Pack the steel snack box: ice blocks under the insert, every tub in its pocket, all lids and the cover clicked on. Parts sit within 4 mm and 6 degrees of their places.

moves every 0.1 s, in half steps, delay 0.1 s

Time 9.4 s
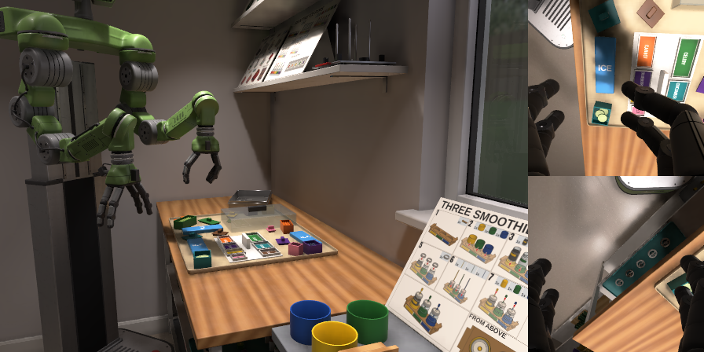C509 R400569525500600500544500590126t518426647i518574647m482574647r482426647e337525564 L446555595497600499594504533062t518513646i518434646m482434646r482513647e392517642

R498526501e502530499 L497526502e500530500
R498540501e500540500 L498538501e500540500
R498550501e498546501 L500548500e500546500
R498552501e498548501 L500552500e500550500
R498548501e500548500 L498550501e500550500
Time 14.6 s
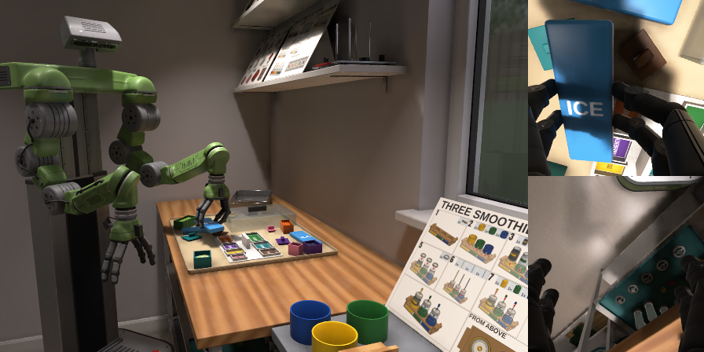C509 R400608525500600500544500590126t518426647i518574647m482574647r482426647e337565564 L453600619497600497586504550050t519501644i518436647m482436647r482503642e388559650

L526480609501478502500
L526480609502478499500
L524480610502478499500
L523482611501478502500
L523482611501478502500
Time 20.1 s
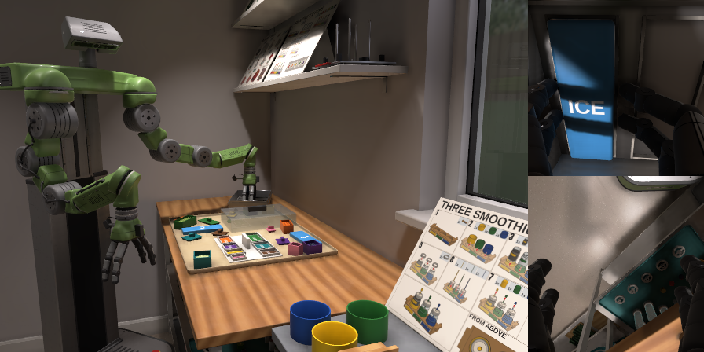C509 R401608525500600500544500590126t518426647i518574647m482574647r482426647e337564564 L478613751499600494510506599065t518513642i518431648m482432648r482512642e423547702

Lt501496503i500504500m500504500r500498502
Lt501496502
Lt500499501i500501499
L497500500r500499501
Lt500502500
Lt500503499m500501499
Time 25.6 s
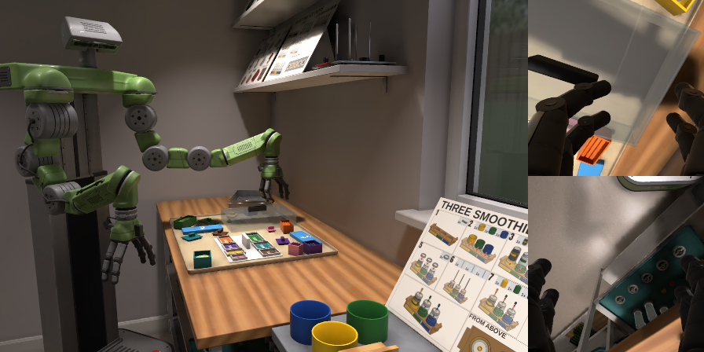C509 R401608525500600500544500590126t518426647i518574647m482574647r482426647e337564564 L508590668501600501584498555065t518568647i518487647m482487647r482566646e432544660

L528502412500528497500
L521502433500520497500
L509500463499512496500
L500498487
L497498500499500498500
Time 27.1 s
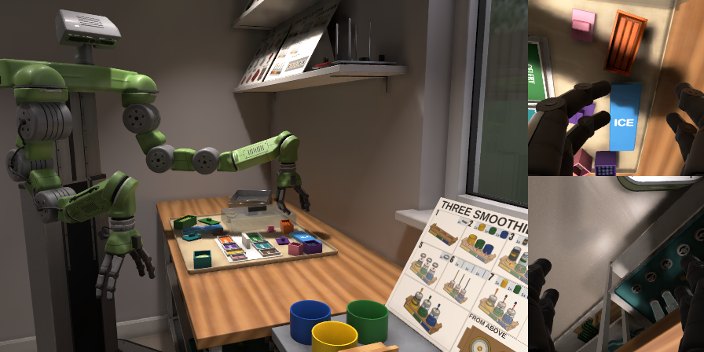C509 R408609495500600500545500589126t518426647i518574647m482574647r482426647e345564534 L523592619503600502593496536065t518568647i518487647m482487647r482566646e446544621

B520479498
B509491499
hold
hold
hold
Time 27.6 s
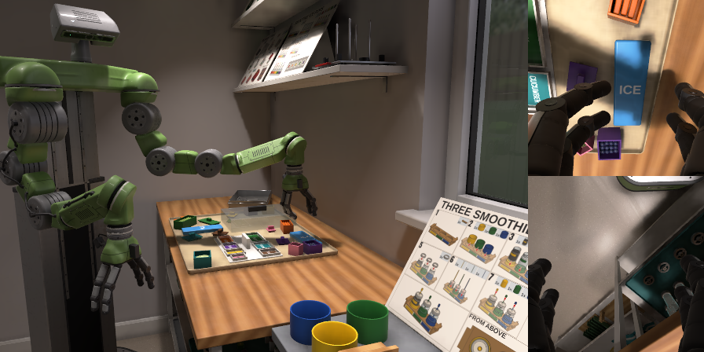C509 R410608485500600500545500589126t518426647i518574647m482574647r482426647e347564526 L526591608504600502593496536065t518568647i518487647m482487647r482566646e448544613

hold
hold
hold
hold
hold
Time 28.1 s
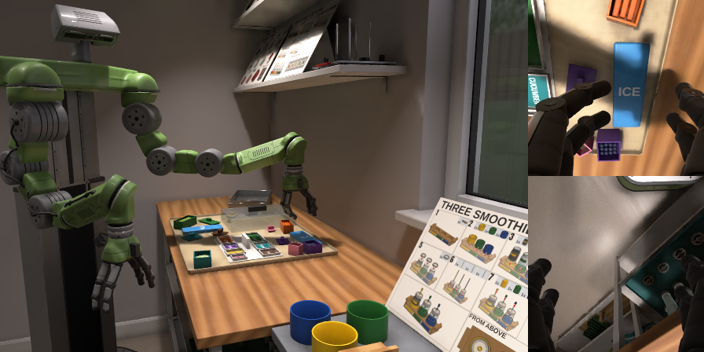C509 R410608486500600500545500589126t518426647i518574647m482574647r482426647e347564526 L526591609503600501593496536065t518568647i518487647m482487647r482566646e448544613

hold
L498522497
L500548493
L498566494
L498568497
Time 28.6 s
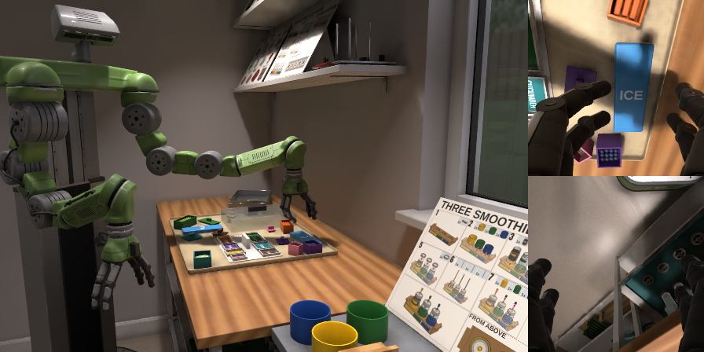C509 R410608486500600500545500589126t518426647i518574647m482574647r482426647e347564526 L526597609503600501593497536065t518568647i518487647m482487647r482566646e448546613

L497560500
L497544500
L497530500
L497520500
hold
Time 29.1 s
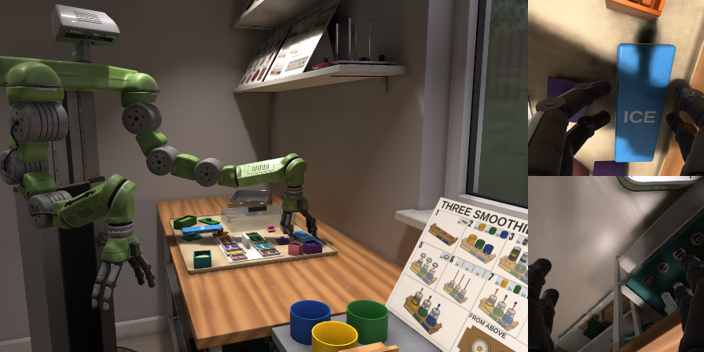C509 R410608486500600500545500589126t518426647i518574647m482574647r482426647e347564526 L526611608503600501593497536065t518568647i518487647m482487647r482566646e447552613

hold
hold
Lt500480501i500510496m500511496r500487501
Lt500479501r500484502
Lt500480500i500509497m500509497r500483502
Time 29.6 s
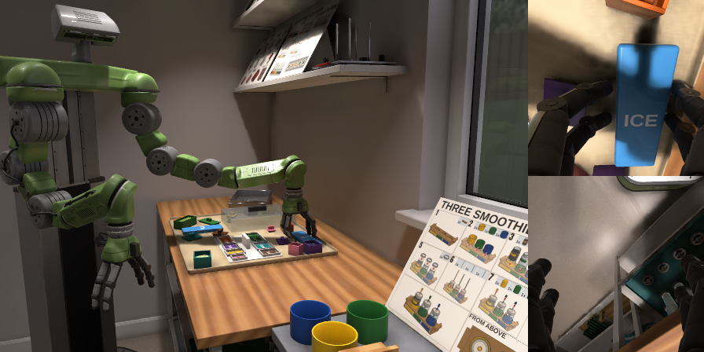C509 R410608486500600500545500589126t518426647i518574647m482574647r482426647e347564526 L526612608504600501593496536053t518559648i518490646m482491645r482560647e446553613

Lt500476499i500513495m500511496r500480502
L497500500t500470498i500517493m500516493r500480501
Lt500465497m500517492r500480501
Lt500464496r500480501
Li500519491
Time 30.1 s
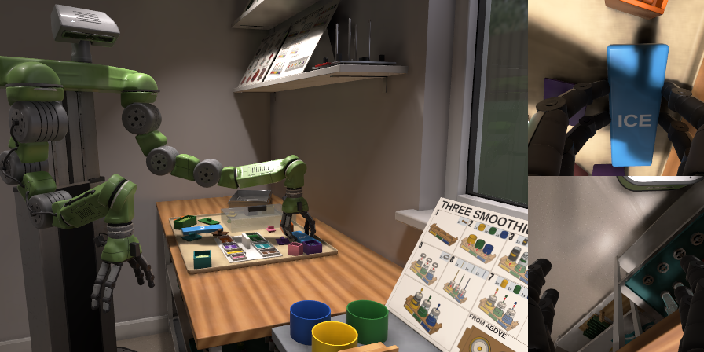C509 R410608486500600500545500589126t518426647i518574647m482574647r482426647e347564526 L526612608504600501593496536050t519551647i518485647m482487647r482553648e447553613

Li500522490m500521490r500480500
hold
hold
Lt500513499i500518493m500518492r500509500
Lt500519497r500511499
Lt500521496r500512499
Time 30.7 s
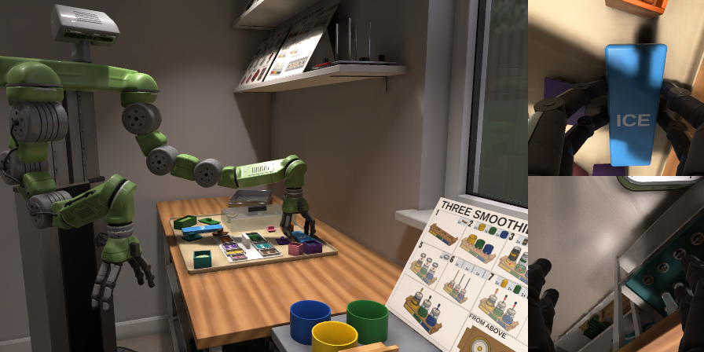C509 R410608486500600500545500589126t518426647i518574647m482574647r482426647e347564526 L526612608503600501593496536052t519556647i518489646m482490645r482558648e447553613

Lt500517496
Lt500504500i500507497m500507497r500492502
Lt500489503r500489502
hold
Lt500486502
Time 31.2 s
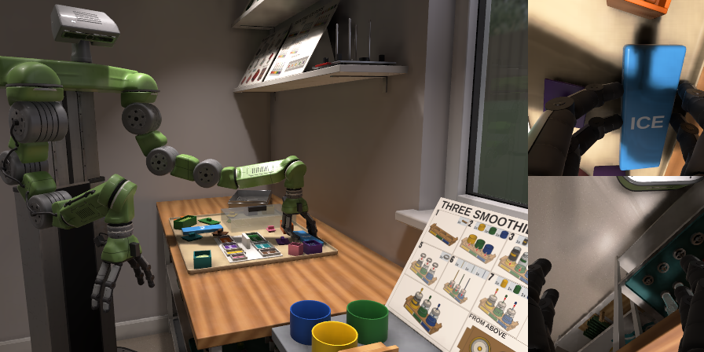C509 R410608486500600500545500589126t518426647i518574647m482574647r482426647e347564526 L526612608504600501593496536052t519567645i518499642m482499642r482567646e446553613

Lt500480502i500508496m500506497r500492502
Lt500475501i500511493m500509495
Lt500472501i500514492m500512493r500495501
Lt500471502i500516491m500514492r500498501
Lt499471503r500493500
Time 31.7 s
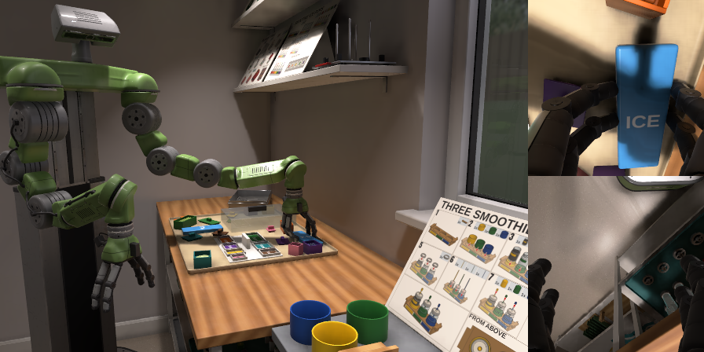C509 R410608486500600500545500589126t518426647i518574647m482574647r482426647e347564526 L526612608504600501593496536050t520561646i518495644m482496643r482564647e446553613

Lt498473503i500517490m500515490r500487501
Lt497474504i500518490m500516491
Lm500517490r500490502
Li500519489m500518489
hold
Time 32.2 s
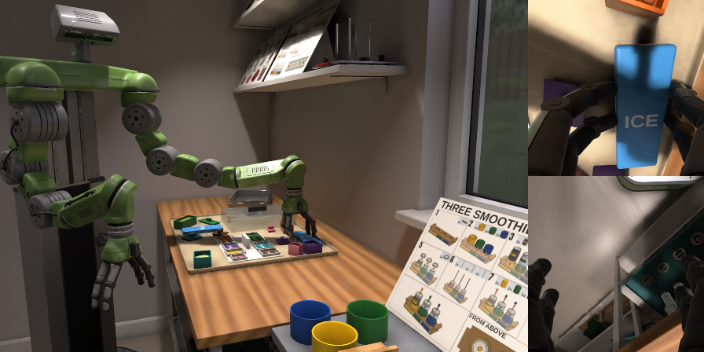C509 R410608486500600500545500589126t518426647i518574647m482574647r482426647e347564526 L526612608504600502593496536050t518560648i518494644m482495643r482562647e446553613

Lt499475500
hold
hold
hold
L498474501
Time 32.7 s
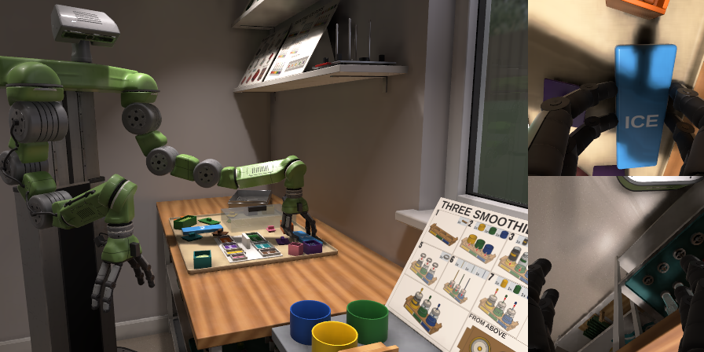C509 R410608486500600500545500589126t518426647i518574647m482574647r482426647e347564526 L526612608504600502593496536050t518560647i518494644m482496643r482563647e446553613

L498446504498498501500
L494426522500492500500
L486422544502484499500
L480436569502476499500
L476456587502468499500
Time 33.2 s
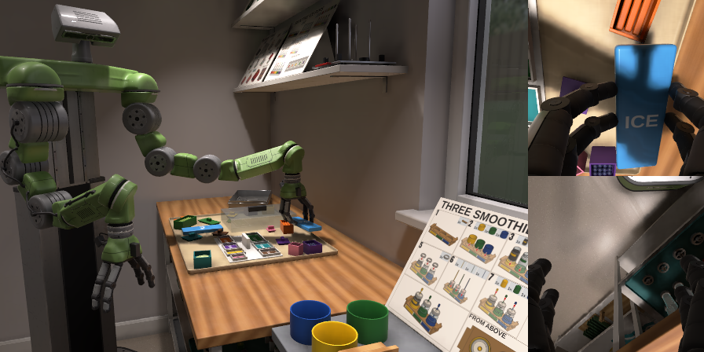C509 R410608486500600500545500589126t518426647i518574647m482574647r482426647e347564526 L523596617504600502589495546050t518560647i518494644m482496643r482563647e445548617

L473470596502464499500
L474476601502464499500
L474478601503464500500
L473480599504464499500
L473482599504464499500
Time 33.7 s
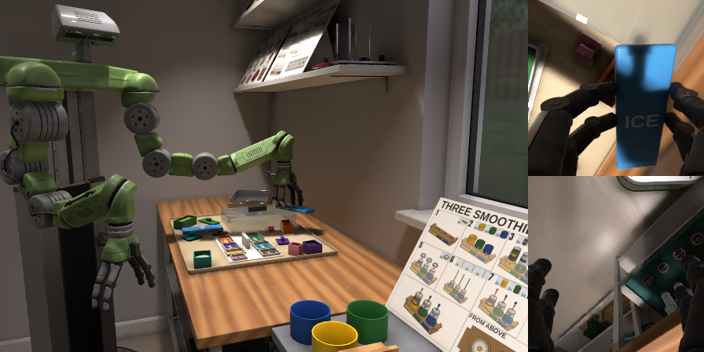C509 R410608486500600500545500589126t518426647i518574647m482574647r482426647e347564526 L518591640504600505571494570050t518560647i518494644m482496643r482563647e442548625

L473482599504464499500
L473484599504464499500
L472490598503464500500
L472500598503464500500
L472510598504464499500
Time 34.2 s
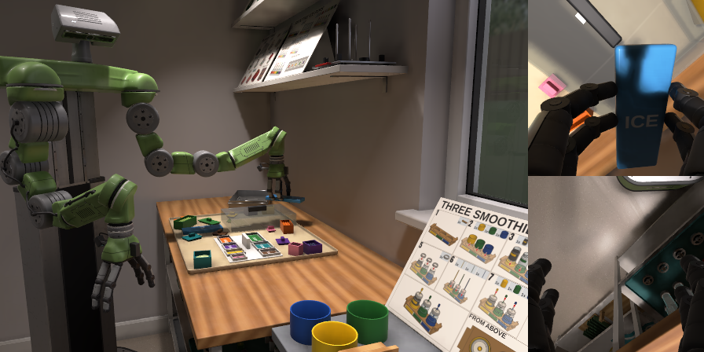C509 R410608486500600500545500589126t518426647i518574647m482574647r482426647e347564526 L510588670502600508541492591050t518560647i518494644m482496643r482563647e440547638

L473518596504464499500
L474522594504466499500
L477524576504472499500
L484524555504478499500
L491514527
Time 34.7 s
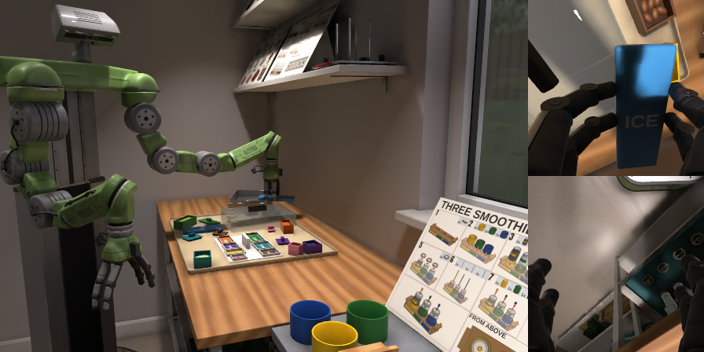C509 R410608486500600500545500589126t518426647i518574647m482574647r482426647e347564526 L504594691499599511516489598050t518560647i518494644m482496643r482563647e439548646

hold
L497498500502500499500
hold
L497496500
hold
Re503510498 Le500498500
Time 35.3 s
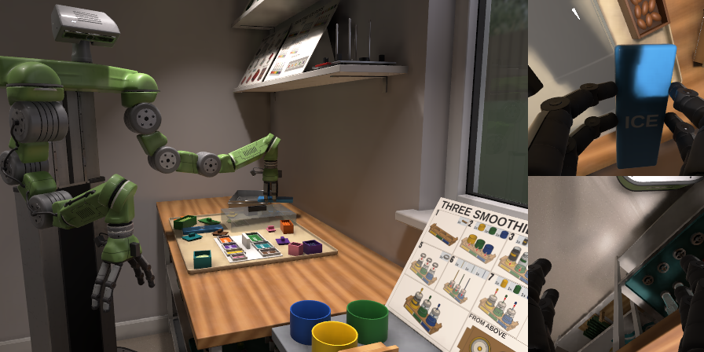C509 R410608486500600500545500589126t518426647i518574647m482574647r482426647e347564526 L504596693499599512512488599050t518560647i518494644m482496643r482563647e439549648

hold
hold
hold
hold
hold
B496504500
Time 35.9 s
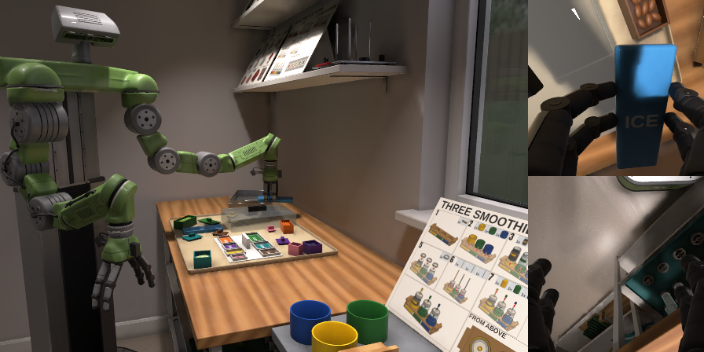C509 R410608486500600500545500589126t518426647i518574647m482574647r482426647e348566526 L504596693499599512513488599050t518560647i518494644m482496643r482563647e439549648

B488511500
B480519500
B473526500
B466532500
B461538500
